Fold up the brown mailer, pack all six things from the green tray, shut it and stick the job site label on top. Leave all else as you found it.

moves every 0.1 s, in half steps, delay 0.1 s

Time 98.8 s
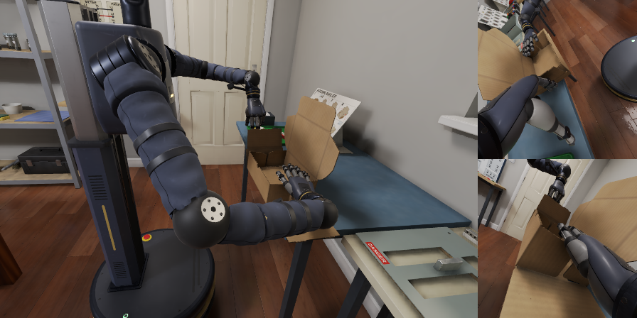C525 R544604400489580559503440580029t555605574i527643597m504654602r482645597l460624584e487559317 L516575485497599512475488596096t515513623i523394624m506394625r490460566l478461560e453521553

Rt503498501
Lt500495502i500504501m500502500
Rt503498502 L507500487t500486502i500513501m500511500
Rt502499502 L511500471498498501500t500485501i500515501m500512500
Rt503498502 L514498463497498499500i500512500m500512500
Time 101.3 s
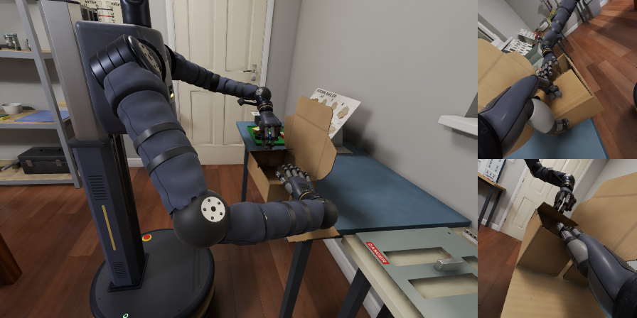C525 R544604400488580559504441580030t557604574i527643597m504654602r482645597l459624581e486559317 L531580453505598479479522595048t515484625i524423625m506419625r490460566l479461560e469535541

Rl501499502 L505524493481500495500m500498501
Rl501498505 L504518495486500496500m500499501
Rt500499502l501498505 L504512498
Rl501498505 Lm501500501e503496501
Rl501498504
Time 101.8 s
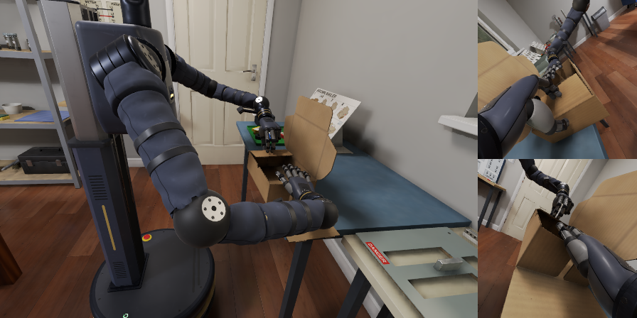C525 R544604400487580559504441580030t558604574i527643597m504654602r482645597l459624583e487559317 L532584452508593465480536591048t515484625i524423625m506420626r490460566l479461560e465542540

L502504499501500502500m500500501
Lm500501500
Rt499499502l501496504
Rl500496504 Lt500498500i500501500m500502500
Rt499500501l499500499 L502514499509500504500t500495500i500504501m500506500
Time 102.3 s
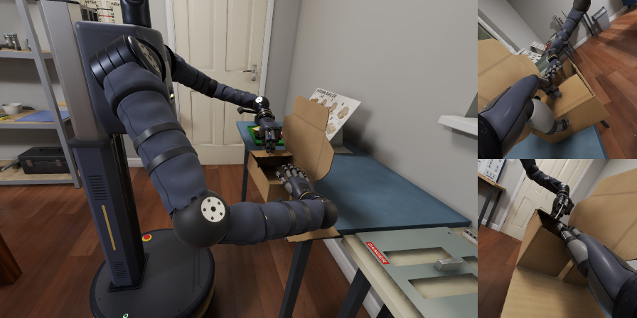C525 R544604400488580559503440580030t557603575i527643597m504654602r482645597l461622587e486559317 L532584451508593465480536591047t515484625i524423625m506421626r490460566l479461560e465541540

Rt499500501 L501526497522500506500
Rl498504495 L501532502524502507500t500495500i500505500
Rt500499501l499503495 L500532509522502506500t500495500i500507500m500507499
Rt501499500l499502495 L498530517516500505500i500503499m500502499
Rt501499501l499502496 L495526521511500503500t500495500i500502500
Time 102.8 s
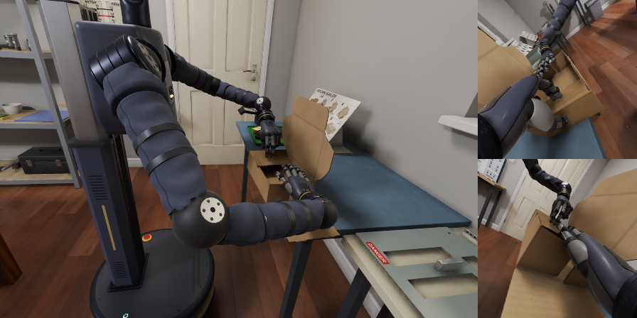C525 R544604400489580559503440580029t556604575i527643597m504654602r482645597l460621587e486559316 L532589452505597478479523595038t515478625i524426626m506424626r490460566l479461560e470539539

Rt501499501l499501497 L498518517t500495500
Rt500499501l499501497 L499510510504500503500t500495500i500502500
Rl499502497 Lt500495500
Rl500502496 L500506504503500501500t500495500
Rt499499502l501499502 Lt500496500
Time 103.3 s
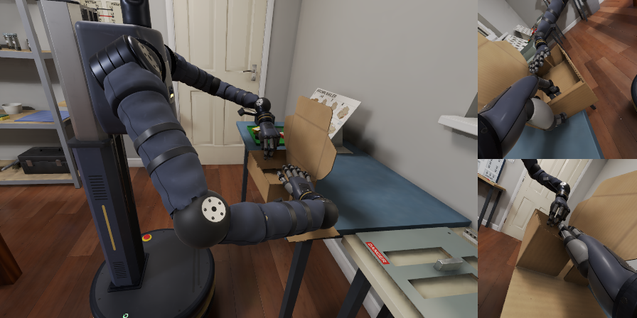C525 R544604400487580559504441580029t554604574i527643597m504654602r482645597l459624582e487559317 L531592454504598482479518596032t515471625i524425626m506424625r490460566l479461560e469538539

Rt500499502 Lt500495500
Rt501499502l501498504 Lt500496500m500501500
Rt501499502l500498503 Lt500496500
Rt500499502 Lt500495500
Rt501499502l500499502
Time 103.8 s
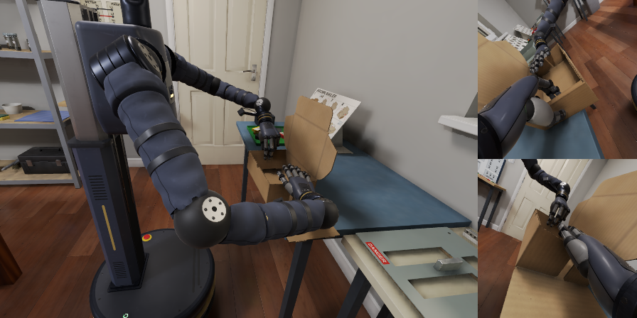C525 R544604400487580559504441580029t555604574i527643597m504654602r482645597l460623584e487559317 L531592455504598482479518596026t515465625i524424626m506423626r490460566l479461560e469538539

Rt502498502l500501500 Lt500496500
Rl500500501 L501506502t500498499i500504499m500502499
Lt502482492i499512497m500510497r500500498l500500498
Lt504469483i498520495m499517494r500500497l501500497
Lt505462477i497523493m499520493
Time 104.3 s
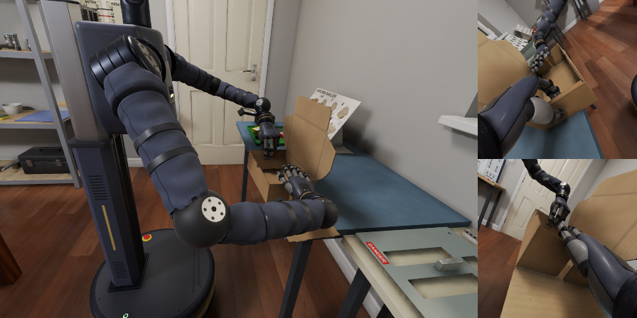C525 R544604400488580559504441580030t556604575i527643597m504654602r482645597l460623585e487559317 L531592455504598483479518596017t515459624i524427625m507427624r490460565l478461559e469538539

Lt505466480i498518495m499515495r500500497l501499497
Lm500509497r500500497
Rl500499500 Ll501500498
Rt500499501l500500499 Lr500500497l500500498
Rl500499500 Ll500500498
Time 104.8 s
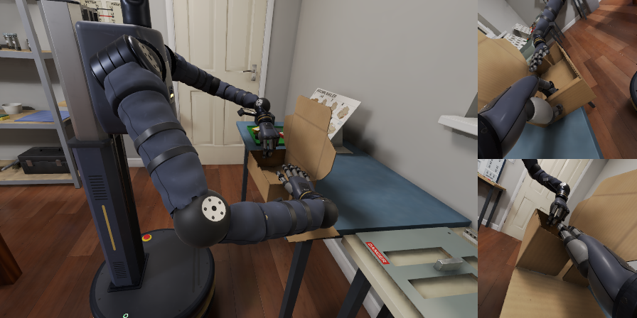C525 R544604400488580559504441581030t556604575i527643597m504654602r482645597l460622586e487559317 L531593456504599483479517596003t515453622i523435624m506434623r490460561l479460555e469538539

Rl500499501 L503500494r500499497l500500498
Rt500500501
Lr500499497l500499498
Rl500499501
Rt500499501l500499501
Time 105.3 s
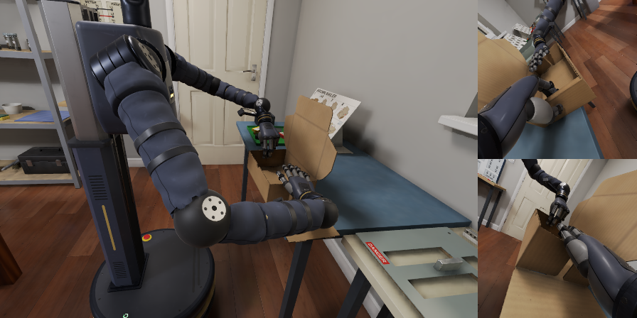C525 R544604400487580559504441581029t556604574i527643597m504654602r482645597l460622586e487559317 L531593456504599483479517596003t515453622i523435624m506434623r490459558l479460553e469538539

Rt501499501 Lt505471483r499499498l500499499
Rt500499501l500500501 L504500491511500503500t503478488i499509497m500505498
L504500486524500507500t502485493i499505499m500501500l500499499
L503500485533500509500t501492497i500502500m500498501r500499499
Rt500499502l500501499 L504500486535500510500t500495498i500499500m500496501e553464471
